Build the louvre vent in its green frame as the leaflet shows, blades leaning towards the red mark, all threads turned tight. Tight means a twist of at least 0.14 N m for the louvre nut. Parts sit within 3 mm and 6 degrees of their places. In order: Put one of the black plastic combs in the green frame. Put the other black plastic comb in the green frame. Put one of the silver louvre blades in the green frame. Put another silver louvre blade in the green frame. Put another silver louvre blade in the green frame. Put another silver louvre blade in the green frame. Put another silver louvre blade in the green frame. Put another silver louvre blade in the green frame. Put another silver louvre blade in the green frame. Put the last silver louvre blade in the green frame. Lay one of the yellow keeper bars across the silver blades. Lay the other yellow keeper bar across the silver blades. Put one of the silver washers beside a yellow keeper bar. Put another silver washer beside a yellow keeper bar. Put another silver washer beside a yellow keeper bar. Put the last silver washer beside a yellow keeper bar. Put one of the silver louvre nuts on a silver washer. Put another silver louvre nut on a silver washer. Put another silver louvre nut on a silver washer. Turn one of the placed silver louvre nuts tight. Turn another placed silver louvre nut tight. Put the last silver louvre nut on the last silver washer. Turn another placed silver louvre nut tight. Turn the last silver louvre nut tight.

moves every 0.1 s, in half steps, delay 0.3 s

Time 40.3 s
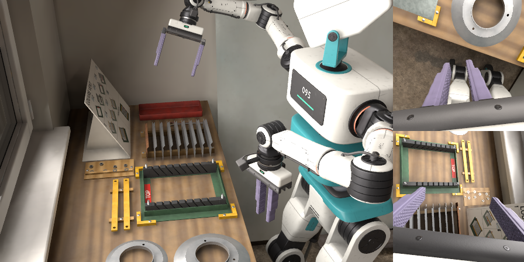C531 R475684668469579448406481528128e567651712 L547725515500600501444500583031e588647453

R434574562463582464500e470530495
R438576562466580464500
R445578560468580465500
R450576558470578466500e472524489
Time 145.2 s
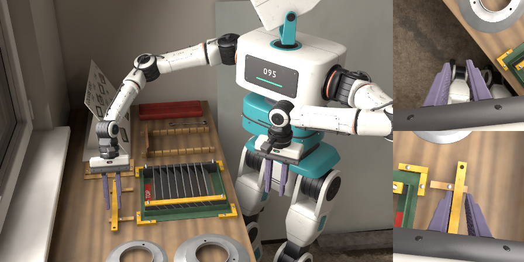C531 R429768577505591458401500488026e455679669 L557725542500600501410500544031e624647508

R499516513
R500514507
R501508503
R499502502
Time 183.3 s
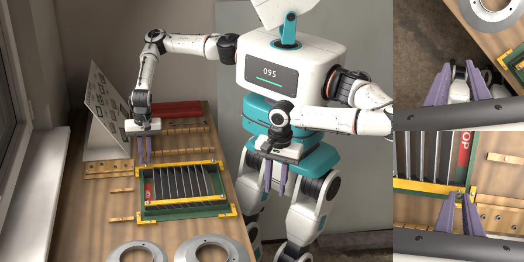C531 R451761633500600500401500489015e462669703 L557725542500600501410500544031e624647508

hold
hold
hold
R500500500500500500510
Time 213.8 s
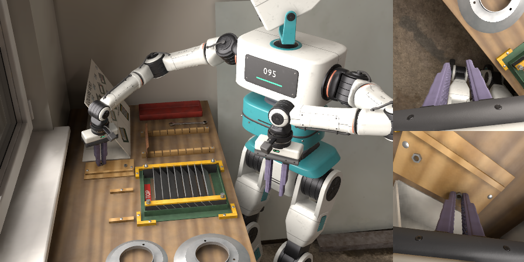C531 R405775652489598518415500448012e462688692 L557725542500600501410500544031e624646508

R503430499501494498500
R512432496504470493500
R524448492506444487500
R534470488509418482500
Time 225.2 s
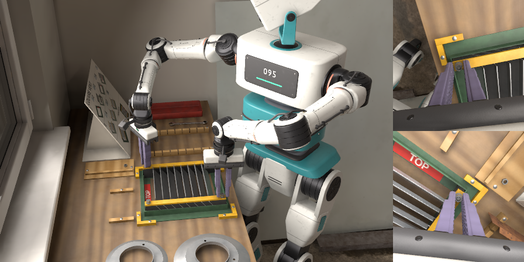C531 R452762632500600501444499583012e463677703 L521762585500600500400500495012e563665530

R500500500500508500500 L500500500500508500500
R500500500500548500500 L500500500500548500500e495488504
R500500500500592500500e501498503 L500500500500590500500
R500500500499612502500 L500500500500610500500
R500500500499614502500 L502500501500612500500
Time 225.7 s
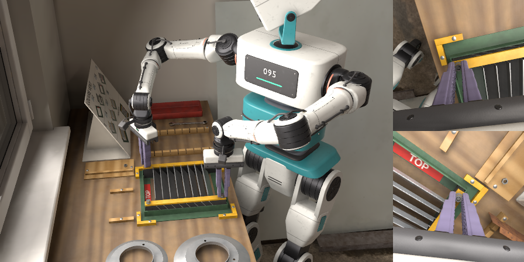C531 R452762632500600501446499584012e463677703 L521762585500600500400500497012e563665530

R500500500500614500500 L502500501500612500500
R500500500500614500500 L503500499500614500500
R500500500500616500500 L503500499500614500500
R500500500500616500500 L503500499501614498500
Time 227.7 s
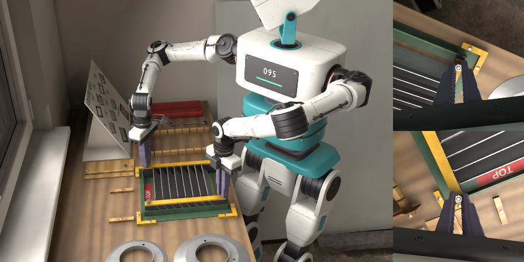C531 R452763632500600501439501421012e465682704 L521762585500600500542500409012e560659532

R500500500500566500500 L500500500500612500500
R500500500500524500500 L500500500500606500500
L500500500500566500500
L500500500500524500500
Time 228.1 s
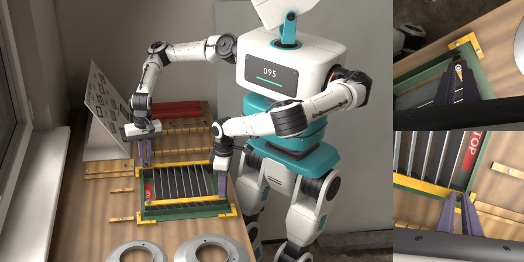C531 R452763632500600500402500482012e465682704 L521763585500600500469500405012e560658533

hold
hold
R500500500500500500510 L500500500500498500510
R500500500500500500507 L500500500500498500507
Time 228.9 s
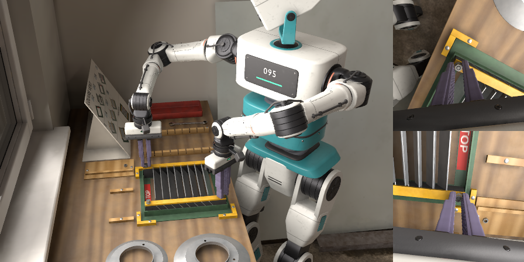C531 R452763632500600500400500492012e465682704 L521763585501600500427500432022e560658533

R500500500500492500500 L500500500500492500500
R500500500500452500500 L500500500500452500500
R500500500500408500500 L500500500500408500500
R500500500500388500500 L500500500500388500500e500498500
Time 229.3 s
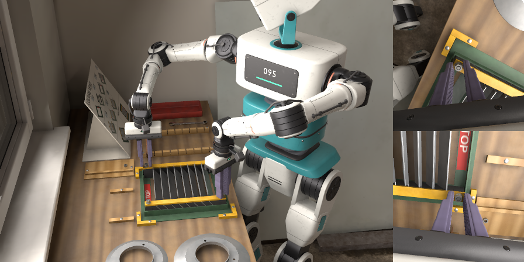C531 R452763631500600500400500492019e465682704 L521763585501600500427500432019e560658533

R500500500500386500500 L500500500500386500500
R500500500500386500500 L500500500500386500500
R500500500500384500500 L500500500500384500500
R500500500500384500500 L500500500500384500500
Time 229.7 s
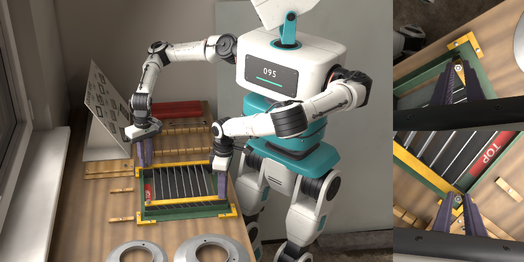C531 R452763631500600500435500424019e465681704 L521763585500600500497500400019e560658533

R500500500500386500500 L500500500500386500500e499500502
R500500500500386500500e497492498 L500500500500386500500
R500500500502384501500 L500500500500386500500
R500498500502384501500 L500500500500384500500
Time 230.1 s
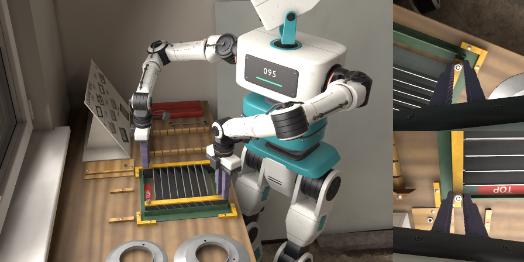C531 R452763631500600500506500400019e465681704 L521763585500600500567500426019e561659532

R500500500501386498500 L500500500500384500500
R500500500501386498500 L500500500500386500500
R500500500500384500500 L500500500500386500500
R500500500500384500500 L500500500500384500500e500500500
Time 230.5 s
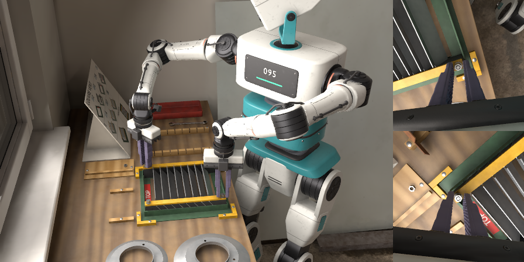C531 R452763632500600501586500450019e464679704 L521763585500600500599500515019e561660532

R500500500500386500500 L500500500500384500500
R500500500500386500500 L500500500498386499500
R500500500500386500500 L500500500498386499500
R500500500500386500500 L500500500500386500500
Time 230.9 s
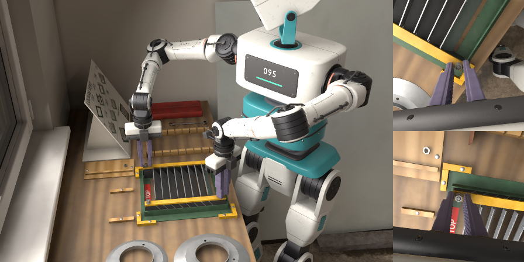C531 R452763631500600500594500534019e464679704 L521762585500600500552500585019e561661532

R500500500500384500500 L500500500499384502500
R500500500500384500500 L500500500499384502500e501502498
R500500500500386500500e497492498 L500500500500386500500
R500500500500386500500 L500500500500386500500
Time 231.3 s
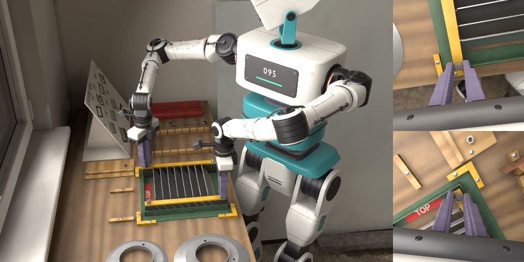C531 R452763631500600500534500594019e464678704 L521763585500600500469500595019e562663531

R498498499500392500500 L500500500500392500500
R499500502500434500500 L502502501500434500500
R500500500500478500500 L500500500500478500500
hold
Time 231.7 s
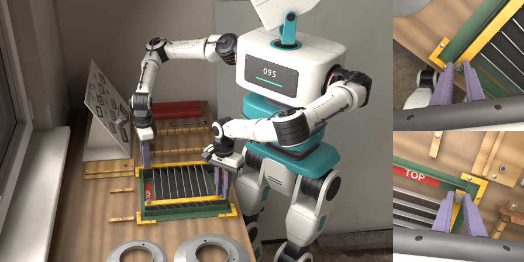C531 R452763631500600500461500592019e464677703 L521762585500600500412500548019e562663531

R500500500500500500500
L500500500500500500500
hold
R500502500500500500481 L500500500500500500481
hold
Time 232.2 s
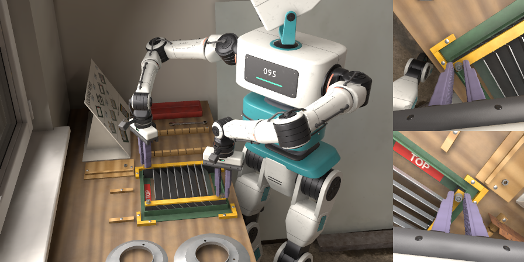C531 R452762631500600500443500582019e464677703 L521763585500600500404500529019e562664530

hold
hold
hold
hold
R500500500500508500500 L501500498498508499500
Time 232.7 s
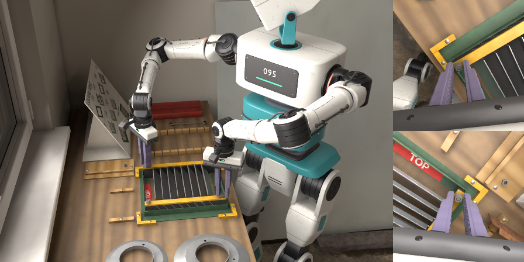C531 R452763632500600500443500582012e464677703 L521763585500600500404500530013e562664530

R500500500500548500500 L500500500498548499500
R500500500500592500500 L501500498500592500500
R500500500500612500500 L501500498500612500500
R500500500500614500500 L501500498500614500500e495486504
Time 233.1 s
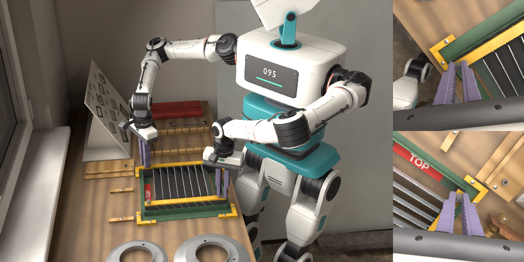C531 R452763632500600500449500586012e464677703 L521763585500600500407500536012e562664531

R500500500500614500500 L501500498500614500500
R501500498500614500500 L501500498500614500500
R501500498500616500500 L501500498500614500500
R501500498500616500500e498496499 L501500498500616500500
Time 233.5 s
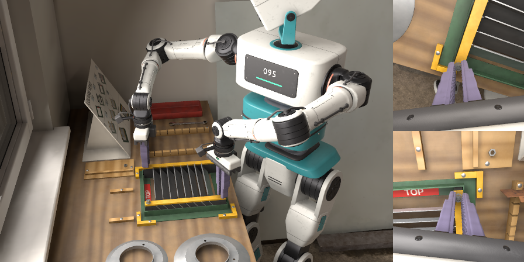C531 R452763632500600500529500596012e464678704 L521763585500600500464500593012e561662531

R499500497500614500500 L501500498500616500500
R499500497500614500500 L501500498500614500500
R499500497501614503500 L501500498500614500500
R499500497501616503500 L501500498500614500500e498490503
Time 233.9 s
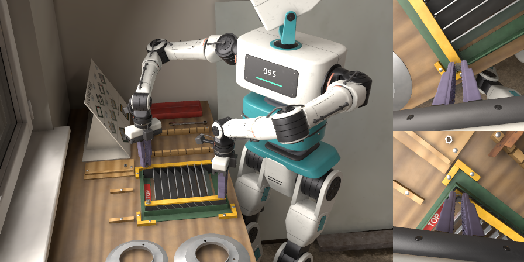C531 R452763632500600500592500539012e464678704 L521763585500600500549500587012e561661532

R499500497499616502500 L501500498500616500500
R499500497497614501500 L501500498498616499500
R498500499499614502500 L501500498500614500500
R498500499499616502500 L501500498500614500500
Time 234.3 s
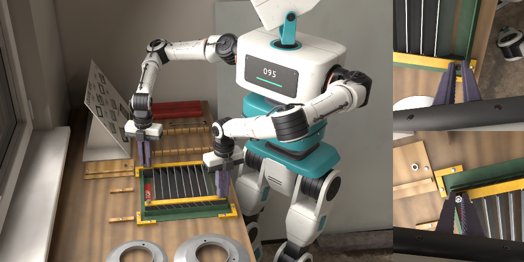C531 R452763632500600501589501454012e464680704 L521763585500600500598500520012e561660532

R498500499499616502500e500494500 L501500498500616500500e495492504
R498500499499614502500 L501500498500616500500
R498500499499614502500 L501500498500614500500
R498500499499616502500 L501500498500614500500
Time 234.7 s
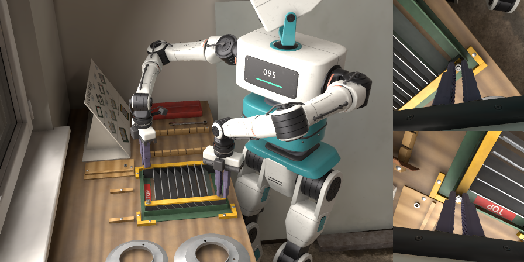C531 R452763632500600501522501402012e464680704 L521763585500600501578500437012e561659532

R498500499499616502500 L501500498500616500500
R497500501499614502500 L501500498500616500500
R497500501499614502500 L501500498500614500500e498494503
R499500502500608500500 L500500500500606500500
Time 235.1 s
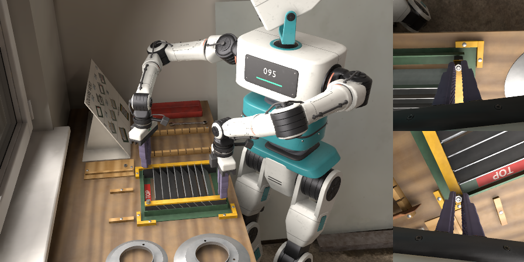C531 R452763631500600501439501420012e465681704 L521763585500600501502500400012e560659533

R499500502500568500500 L500500500500566500500
L500500500500524500500
hold
R500500500502500501500
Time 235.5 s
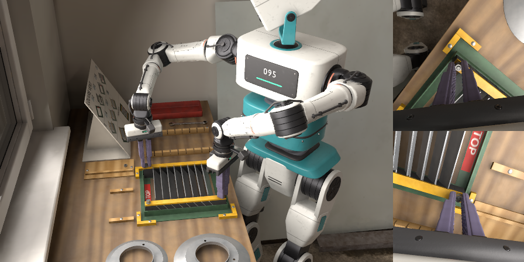C531 R452763631500600500401500488012e465682704 L521763585501600500430501429012e560658533

hold
hold
R499498502500500500510 L500500500500500500510
R499498502500500500507 L500500500500500500507
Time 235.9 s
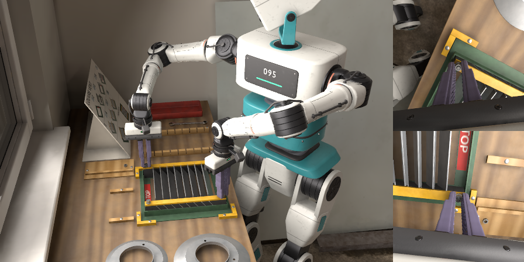C531 R452763631500600501400500492012e465682704 L521763585501600500427501432012e560658533

hold
R500500500
R501500498500492500500 L500500500500492500500
R501500498500452500500 L500500500500452500500
R500500500500408500500 L500500500500408500500
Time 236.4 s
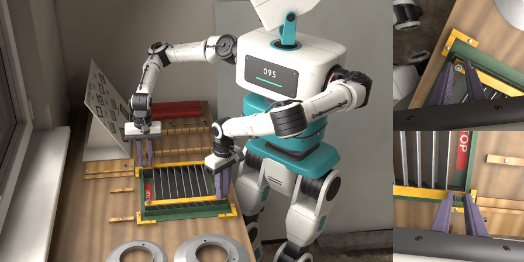C531 R451763632500600501400500492019e465682704 L521763585501600500427501432021e560658533

R500500500500388500500 L500500500500388500500e500498500
R500500500500386500500 L500500500500386500500
R500500500501386498500 L500500500498386499500
R500500500501384498500 L500500500498384499500
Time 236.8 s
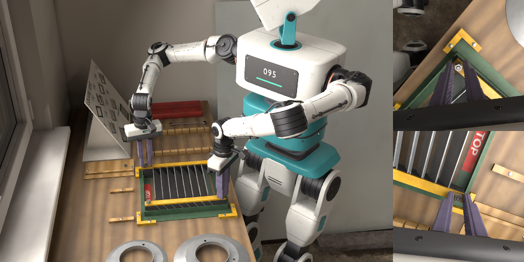C531 R452763632500600501414500448019e465682704 L521763585500600500465500406019e560658533

R500500500500384500500 L500500500500384500500
R500500500500386500500 L500500500499386502500
R500500500501386498500 L502500501500386500500e499500502
R500502500501384498500e495490497 L500500500500386500500
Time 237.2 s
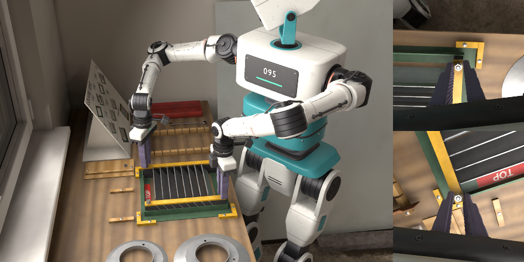C531 R452763631500600501474501403019e465681704 L521763585501600500540500408019e560659533

R500500500500384500500 L498500499500384500500
R500498500500386500500 L500500500500384500500
R502500501500386500500 L500500500500386500500
R500500500500386500500 L500500500499386502500
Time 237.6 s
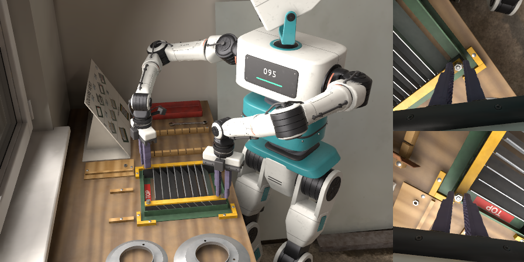C531 R451763632500600501566501425019e464679703 L521763585501600500598499482019e560659532

R500500500500384500500 L500500500499384502500
R500500500501384498500 L500500500500384500500
R500500500501386498500 L500500500500386500500e500502500
R500500500500386500500 L500500500500386500500
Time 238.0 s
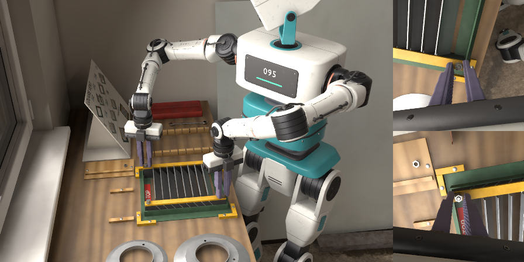C531 R452763632500600500600500491019e464679704 L521763585500600500584500555019e561660532

R500500500500384500500 L500500500500386500500
R500500500500384500500 L500500500500384500500
R500500500500386500500 L500500500500384500500
R500500500500386500500 L500500500498386499500e501502498
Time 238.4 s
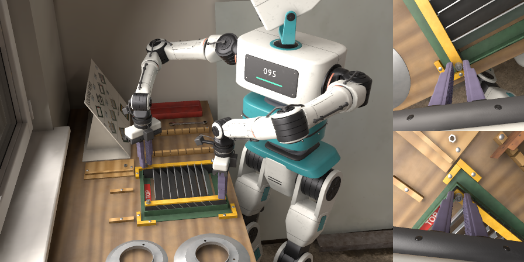C531 R452763632500600501563499578019e464678703 L521763585500600500501500600019e562662531

R500500500500386500500 L502500501498386499500
R500500500498392499500 L500500500500392500500
R500500500500432500500 L500500500500434500500
L500500500500478500500
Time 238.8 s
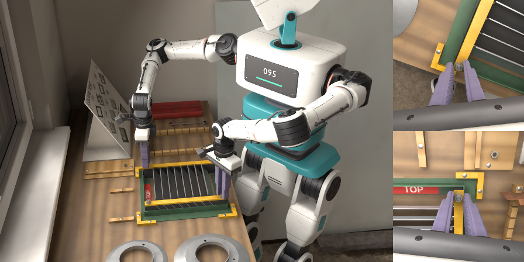C531 R452763631500600501481499598019e464678703 L521763585500600500424500565019e562663531

hold
L500500500500500500500
R500500500498500499481 L500500500500500500481
hold
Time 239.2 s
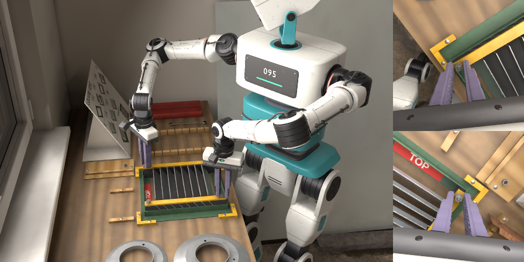C531 R452763632499600501443499582019e464678703 L521763585500600500404500529019e562665530

hold
hold
hold
hold
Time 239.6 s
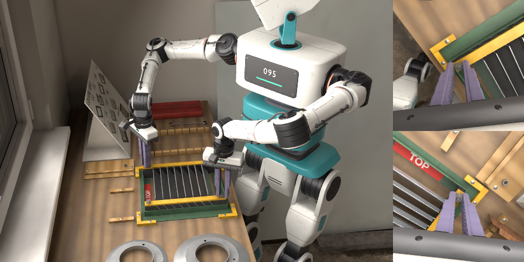C531 R452763632500600500443500582012e464678704 L521763585500600500404500529012e562665530

R500500500500508500500 L500500500500508500500
R500500500500548500500 L500500500500548500500
R500500500500592500500 L500500500500592500500
R500500500500612500500e498498496 L500500500500612500500e494486506
R500500500500614500500 L501500498500614500500
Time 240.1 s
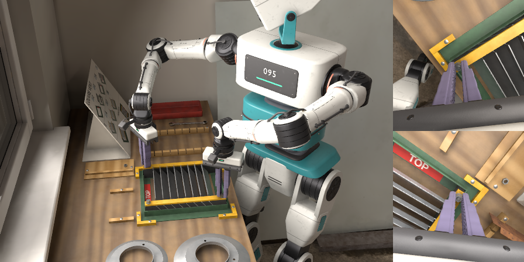C531 R452763632500600500449500586012e464678704 L521763585500600500407500536012e562665530

R500500500500614500500 L501500498500614500500
R500500500500614500500 L501500498500614500500
R500500500500616500500 L501500498500614500500
R500500500500616500500 L501500498500616500500
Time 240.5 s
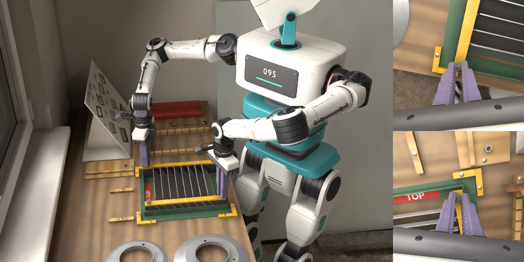C531 R452763632500600500540500592012e464678704 L521763585500600500474500597012e561662531

R500500500500614500500 L501500498500616500500e499492502
R500500500500614500500 L501500498500614500500
R498500499500614500500 L501500498500614500500
R498500499502616501500e499498497 L501500498500616500500e500490504
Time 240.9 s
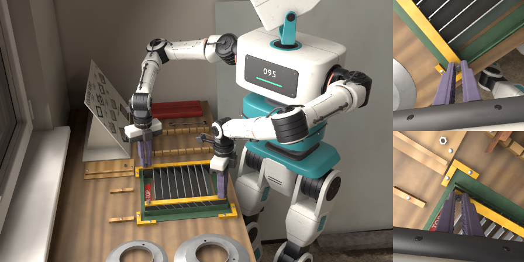C531 R452763632500600500596500529012e464679704 L521763585500600500557500582012e561661532

R498500499502616501500 L501500498500616500500
R498500499500614500500 L501500498500614500500
R498500499499614502500 L501500498500614500500
R498500499499616502500 L501500498500614500500
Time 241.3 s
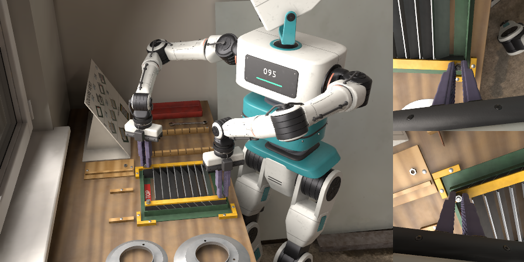C531 R452763632500600501589500454012e464679704 L521763586500600500598500519012e561660532

R498500499499616502500 L501500498500616500500
R498500499500614500500 L501500498500616500500
R498500499500614500500 L501500498500614500500
R498500499501616503500 L501500498500614500500e498492503
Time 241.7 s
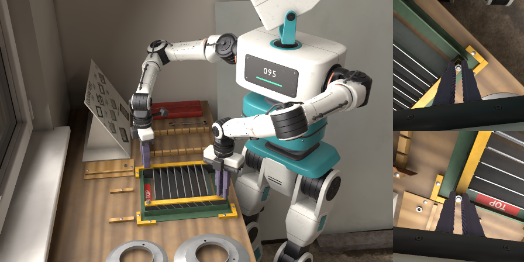C531 R452763632500600500511500401012e465680704 L521763585500600500571500429012e561659532

R498500499501616503500 L501500498500616500500
R498500499499614502500e500498500 L500500500500616500500
R500500500499614502500 L500500500500614500500
R500500500499606502500 L500500500500606500500
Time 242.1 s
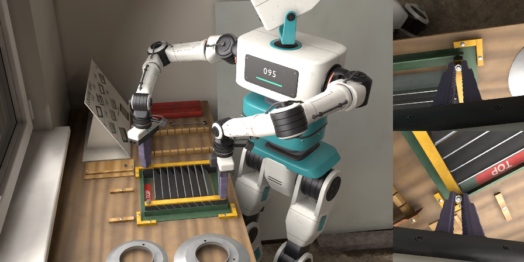C531 R452763632500600501431501427012e465682704 L521763585500600501491501400012e560658533

R500500500500566500500 L500500500500566500500
R500500500500524500500 L500500500500524500500
hold
hold
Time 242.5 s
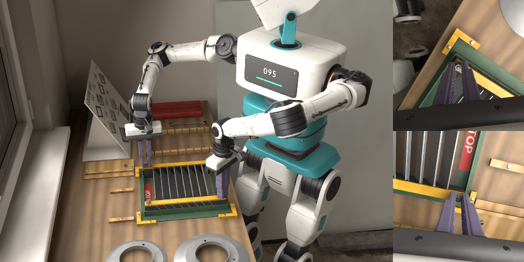C531 R452763632500600501401500490012e465682704 L521763585500600500428500430012e560658533

R500500500500500500510 L500500500500500500510
R500500500500500500507 L500500500500500500507
hold
hold
hold
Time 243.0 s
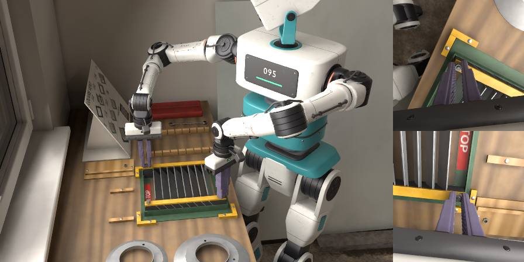C531 R452763632500600501400500492012e465682704 L521763585500600500427500432015e560658533

hold
hold
hold
hold
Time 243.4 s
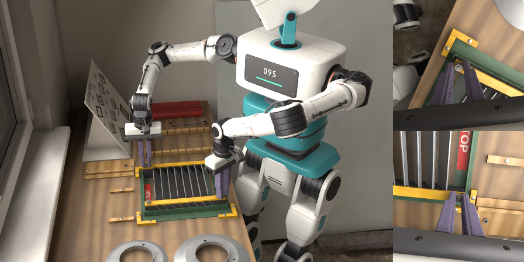C531 R452763632500600501400500492012e465682704 L521763585501600500427500432019e560658533

hold
R500500500500492500500 L500500500500492500500
R500500500500452500500 L500500500500450500500
R500500500500408500500 L500500500500408500500
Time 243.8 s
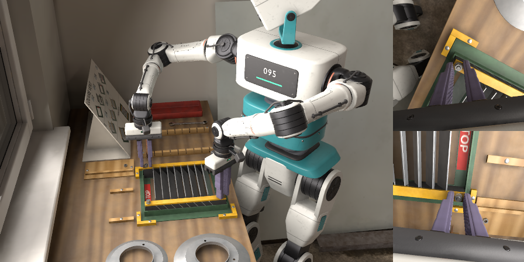C531 R452763632500600501400500492019e465682704 L521763585500600500427500432019e560658533

R500500500500388500500 L500500500500390500500e499498502
R500500500500386500500 L500500500500386500500
R500500500501386498500 L500500500498384499500
R500500500501384498500 L500500500498384499500
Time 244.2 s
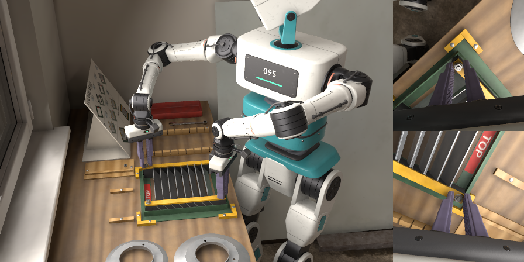C531 R452763631500600500421500439019e465681704 L521763585500600500476500403019e560658533

R500500500500384500500 L500500500500386500500
R499500502500386500500 L501500498500386500500
R500500500500386500500e497490498 L500500500500386500500e501500498
R500500500500384500500 L500500500499384502500
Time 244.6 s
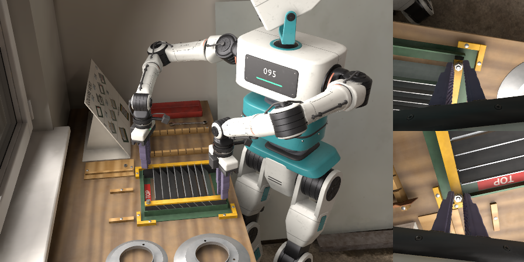C531 R452763631500600500485500401019e465681704 L521763585501600500550500413019e560659533

R500500500500384500500 L500500500499384502500
R500500500501386498500 L500500500500386500500
R500500500501386498500 L500500500500386500500e500502500
R500500500500384500500 L500500500500384500500
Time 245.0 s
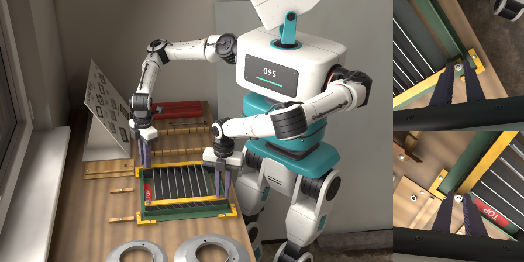C531 R452763632500600500574500433019e464679704 L521763585500600500600500493019e561660532

R500500500500384500500 L500500500500384500500
R500500500500386500500 L500500500500386500500
R500500500500386500500 L500500500500386500500
R500500500500386500500 L500500500500384500500e502504497
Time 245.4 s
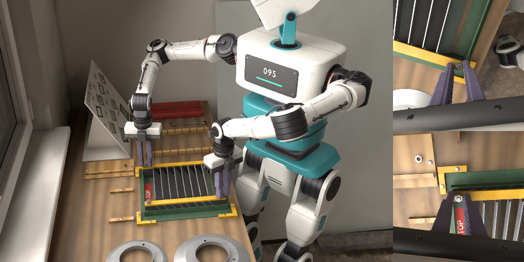C531 R452763632500600500599500514019e464679703 L521763585500600500569500572019e561661532

R500500500500384500500 L500500500499384502500
R500500500500384500500 L500500500499386502500
R500500500500386500500 L500500500500386500500
R500500500500386500500 L500500500500386500500e500504500
